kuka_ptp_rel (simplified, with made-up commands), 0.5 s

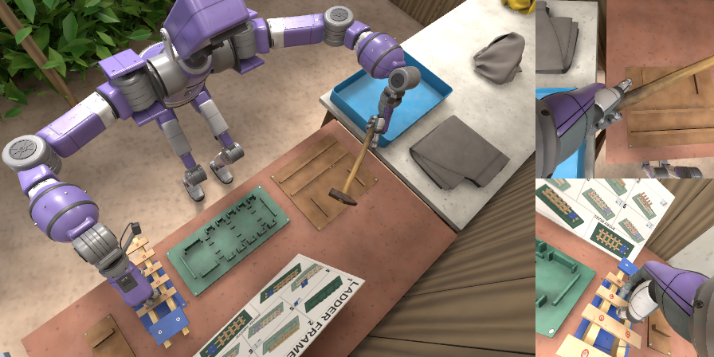R joints 147 79 -108 93 84 -57 17, 566 -445 882, -1 1 -100, 100 -3 -1, 13, tips 15 31 124, 23 59 125, 6 59 125, -10 43 56. L joints 145 64 -106 71 114 -87 40, 535 363 908, -44 -56 -70, -72 -25 65, 0, tips 64 -97 79, 22 -38 63, 5 -41 52, -12 -41 47. Torso joints 273. Base. Camera 781 -295 1770, -30 31 -90, 60 79 8

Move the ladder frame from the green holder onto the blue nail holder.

R: PTP_REL {A1 -3.55, A2 0.49, A3 -0.35, A4 -2.72, A5 3.48, A6 4.65, A7 -7.39}
R: GRIP(0.2)
R: SET_thumb({thumb_x -1.5, thumb_y -0.3, thumb_z -0.2})
